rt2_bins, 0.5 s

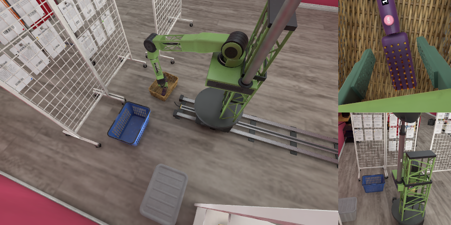R 673 -216 68, 3 -35 -94, -99 -12 2, 68. Camera 177 964 1636, 18 -47 -87, -95 -30 -4

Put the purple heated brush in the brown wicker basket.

0 126 146 211 124 136 136 19
